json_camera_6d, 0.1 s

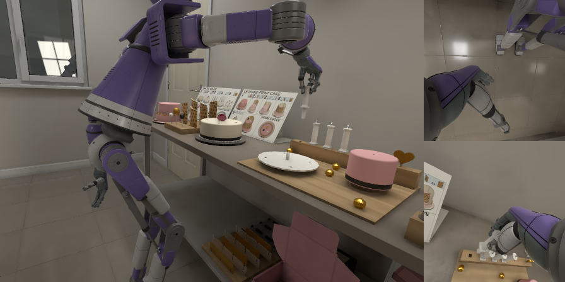R 395 -210 947, -5 97 24, 95 -2 30, 13, tips 15 32 124, 24 59 126, 6 62 125, -10 42 56. L -570 266 1075, -24 59 -77, -20 -81 -56, 96, tips 15 12 123, 21 -106 124, 4 -106 125, -13 -107 122. Base. Camera 1079, 6 -97 -24
{"right": {"position": [0.395, -0.210, 0.947], "rotation": [-0.296, -0.246, 0.923, 0.954, -0.021, 0.300], "gripper": 0.013, "thumb": [0.015, 0.032, 0.124], "index": [0.024, 0.059, 0.126], "middle": [0.006, 0.062, 0.125], "ring": [-0.010, 0.042, 0.056]}, "left": {"position": [-0.570, 0.266, 1.075], "rotation": [0.949, -0.016, -0.313, -0.197, -0.808, -0.555], "gripper": 0.096, "thumb": [0.015, 0.012, 0.123], "index": [0.021, -0.106, 0.124], "middle": [0.004, -0.106, 0.125], "ring": [-0.013, -0.107, 0.122]}, "base": [0.000, 0.000, 0.000]}

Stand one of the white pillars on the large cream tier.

{"right": {"position": [0.361, -0.251, 0.970], "rotation": [-0.446, -0.239, 0.862, 0.893, -0.059, 0.446], "gripper": 0.000, "thumb": [0.016, 0.042, 0.121], "index": [0.023, 0.054, 0.124], "middle": [0.006, 0.058, 0.123], "ring": [-0.010, 0.043, 0.056]}, "left": {"position": [-0.570, 0.266, 1.075], "rotation": [0.949, -0.017, -0.315, -0.199, -0.806, -0.557], "gripper": 0.096, "thumb": [0.015, 0.012, 0.123], "index": [0.021, -0.106, 0.124], "middle": [0.004, -0.106, 0.125], "ring": [-0.013, -0.107, 0.122]}, "base": [0.000, 0.000, 0.000]}
